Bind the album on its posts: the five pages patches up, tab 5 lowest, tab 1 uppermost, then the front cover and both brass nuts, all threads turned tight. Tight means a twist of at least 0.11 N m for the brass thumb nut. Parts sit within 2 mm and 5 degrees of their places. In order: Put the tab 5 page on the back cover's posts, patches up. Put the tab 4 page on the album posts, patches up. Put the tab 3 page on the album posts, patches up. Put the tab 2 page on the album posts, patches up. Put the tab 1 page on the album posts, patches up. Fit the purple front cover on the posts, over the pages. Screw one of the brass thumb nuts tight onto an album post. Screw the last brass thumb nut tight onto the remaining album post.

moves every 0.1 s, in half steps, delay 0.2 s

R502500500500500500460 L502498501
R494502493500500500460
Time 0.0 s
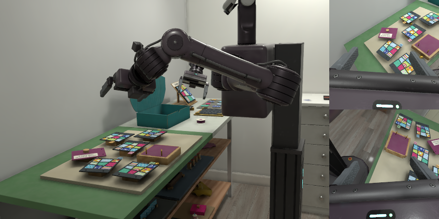C512 R530565634479559422404472505110e616544710 L466542503450549571587524544110e574533463

R483508481500502498460
R465516465499504496500
R447522449501504494460
R436526439501504494460
R433528436501504494466
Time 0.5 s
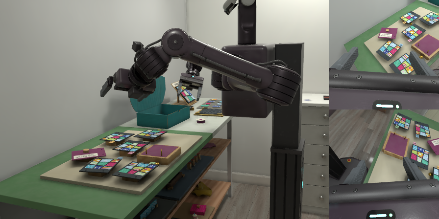C512 R522569627479560422403475507070e602551709 L466542504450549571587524544110e574533463

R433530434501506494500 L504498499
R433528434501506494500
R433528436501506494500
R433528436501506494500 L504498501
R431530434499508494500
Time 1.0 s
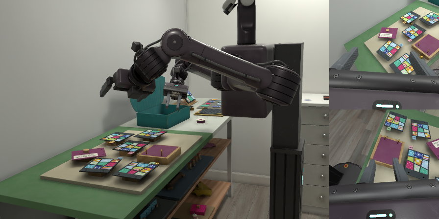C512 R503577608481561423402482510036e574559701 L466542503450549571587523544110e574533463

R431528434499508494500
R431530436501506494500
R431528436501506494500
R431528436499506494500
R431528436499506494500
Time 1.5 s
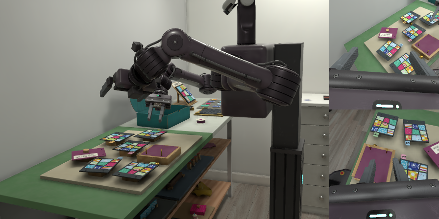C512 R483586589481563425402489515036e553561685 L466542503450549571587523544110e574533464

R431528436498506492500
R429528437499506494500
R432530438499506494500
R434530440501508494500
R443538450501506496500
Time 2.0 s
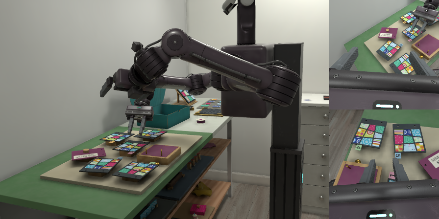C512 R463595571483564425402496520036e538557664 L466542503450549571587523544110e574533464

R456546461499504496500
R472550476498504499500
R486542491
R496528501
hold
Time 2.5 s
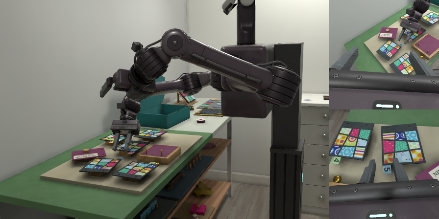C512 R453607561482564425403500523036e532555647 L466542503450549571587523544110e574533464

hold
hold
hold
hold
hold
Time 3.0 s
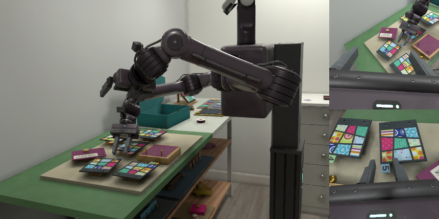C512 R452609561482564425403500523036e532555646 L466542503450549572587523544110e574533464

R507496502
hold
hold
hold
R500506502
R499514502
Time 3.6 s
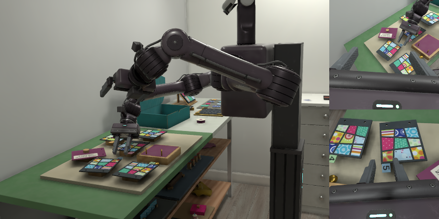C512 R453608561482564425403500523036e532556647 L466542503450549572587523544110e574533464

R500518502
R502516501
hold
hold
R504498501502502500464
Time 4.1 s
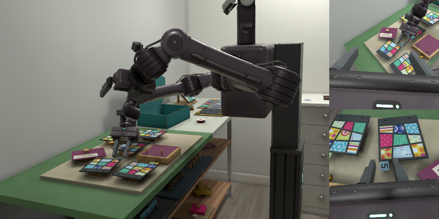C512 R452613562482564425403500523036e532556645 L466542503450549572587523544110e574533464

hold
R504498501500500500500
hold
hold
hold
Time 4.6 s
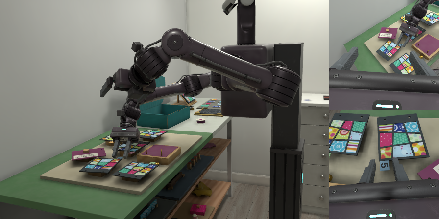C512 R452613562482565426403500524029e532556645 L466542503450549572587523544110e574533464

hold
hold
R502478501
R507456502
R526440512500502500500e507502537
R547436526498504500500
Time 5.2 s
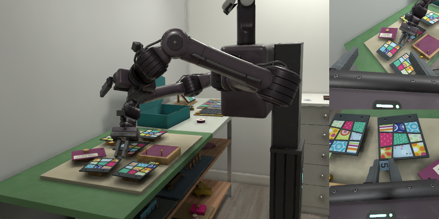C512 R452610562482565426403500524019e532555647 L466542503450549572587523544110e574533464

R571454540498506500500
R588478549500506500500
R594494549500506500500
R596498549498506499500
R594500549498508499500
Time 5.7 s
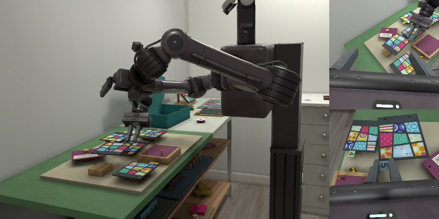C512 R469598571477565427404499529019e544565670 L466542503450549572587524544110e574533464

R594500549500508500500
R596500549500506500500
R594500549500506500500e581520553
R587506547500506498500
R580512542500506498500
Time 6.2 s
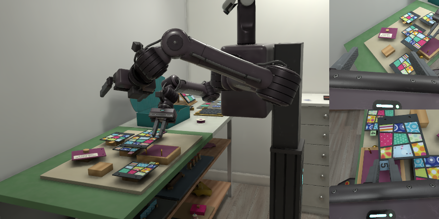C512 R494598585472564429407499537019e566572688 L466542503450549572587523544110e574533464

R557520530
R530526515500502500500
R514518505
hold
hold
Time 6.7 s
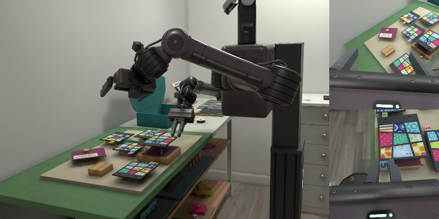C512 R509603593469565430409500541019e580574695 L466542503450549572587523544110e574533463

hold
R502500501
R502504501
R502508501
R502508501
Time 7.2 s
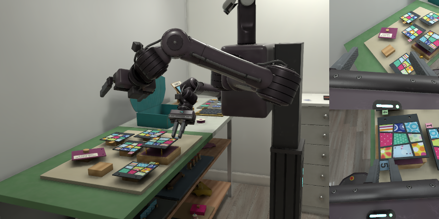C512 R509604593469565430409500540019e580574695 L466542503450549572587523544110e574533463

R502508501
R502508501
R502508501
R502508501
hold
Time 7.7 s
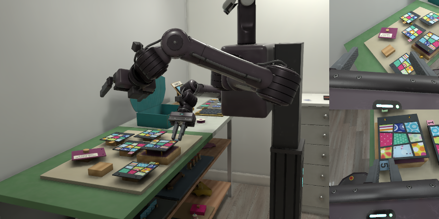C512 R509607593469565430409500540019e581575695 L466542503450549572587523544110e574533463

hold
hold
R504506499
R504514499
R502518501
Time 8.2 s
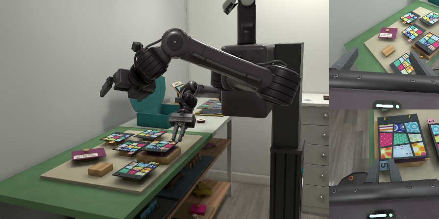C512 R509608593469565430409500541019e582575694 L466542503450549572587523544110e574533463

R502516501498500500513
R502508501
R502502501
hold
hold
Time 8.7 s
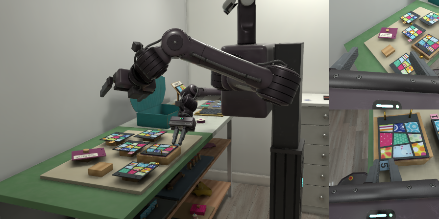C512 R509611593469564430409500540019e583576694 L466542503450549572587523544110e574533463

hold
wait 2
R502482500500500500504
R501462496
R491448480502500500500
R480446460506500499500
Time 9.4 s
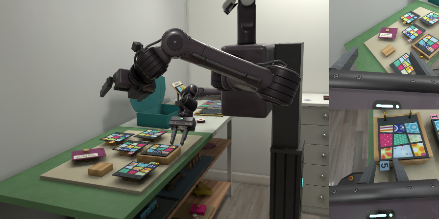C512 R509609593469564430409500540036e582575694 L466542503450549572587523544110e574533463

R469462438508502498500
R463482423507502496500
R459494417507502496500
R459500417508502498500
R461500417508502498500
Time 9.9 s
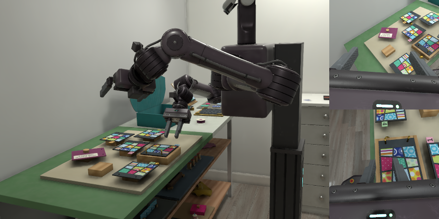C512 R501600577470569434409500541036e558573681 L465542503450549571587523544110e574533463

R461498417507504496500
R460500419507504496500
R463508423508502498500
R468522436506502499500e468490426
R476534450504502499500e484502442
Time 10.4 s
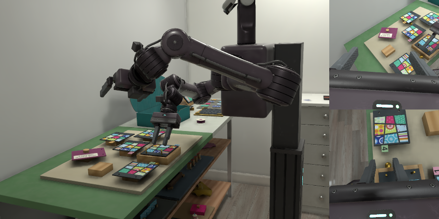C512 R489600554471575440410500544036e540567658 L466542503450549571587523544110e574533464

R487538472
R496532491
R500518500
R502504501
hold
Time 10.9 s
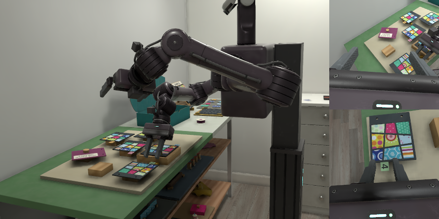C512 R484609544472577442410500544036e538568650 L466542503450549571587523544110e574533464

hold
R502506501
R502512501
R502514501
R502512501
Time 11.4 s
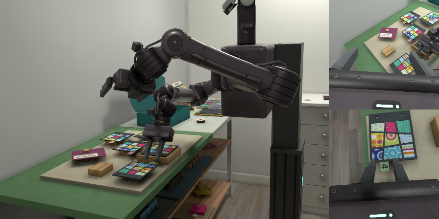C512 R484611544471577442410500544036e539569650 L466542503450549572587523544110e574533464

R502508501
hold
hold
R504498501500500500464
hold
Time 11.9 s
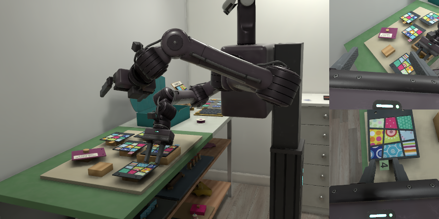C512 R484613544471577442410500544036e539570650 L466542503450549572587523544110e574533464

hold
hold
hold
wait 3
R502478501
R503456505
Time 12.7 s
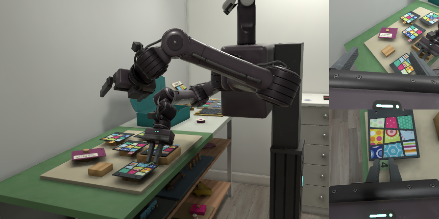C512 R484613544472577442410500544019e539570650 L466542503450549572587523544110e574533464

R512440524
R522438548500498500500
R530458575e516498556
R539482592500498500500e533512570
R542494599500496500500e543514578
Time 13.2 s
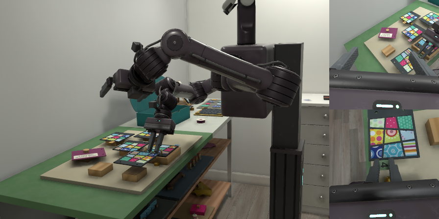C512 R487600552472576442410500544019e540567659 L466542503450549572587523544110e574533464

R543498601
R542502599
R540502597500496500500e557484585
R539504592e559476581
R534510582
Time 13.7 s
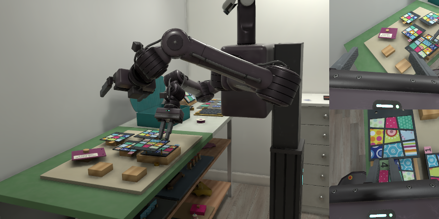C512 R498599579472576442409499542019e555568682 L466542503450549572587523544110e574533464

R526518557500498498500
R516524533
R508516515
hold
hold
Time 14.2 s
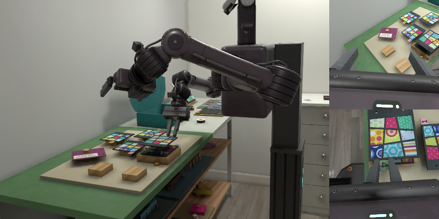C512 R504604595474577441408500540019e567567693 L466542503450549572587523544110e574533463

hold
R502502501
R502506501
R502508501
R502510501
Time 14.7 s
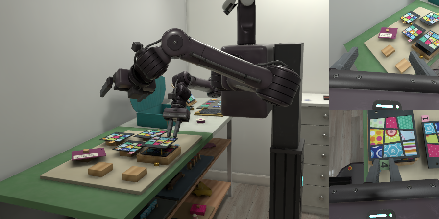C512 R504604595474577441408500540019e567567693 L466542503450549572587523544110e574533463

R502510501
R502508501
R502508501
R502508500
hold
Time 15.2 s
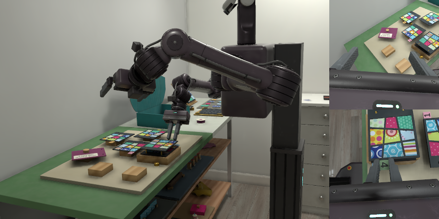C512 R504607596474577441408500540019e568568693 L466542503450549572587523544110e574533463

hold
hold
R502504501
R502510501
R502512501
R502512501500500500513
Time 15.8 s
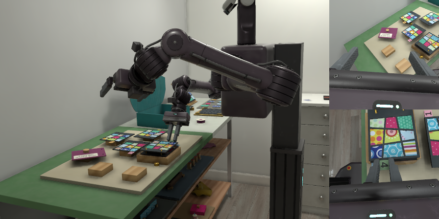C512 R504609595474577441408500540019e568569692 L466542503450549572587523544110e574533463

hold
hold
hold
hold
hold
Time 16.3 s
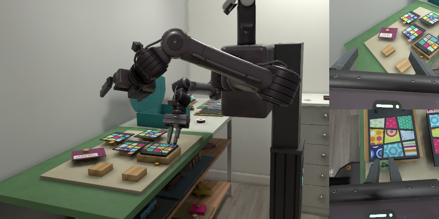C512 R504611595474577441408500540023e569570692 L466542503450549572587523544110e574533463

hold
hold
R503478503500500502504
R500458510
R493450539496502501500
R486452571494502501500
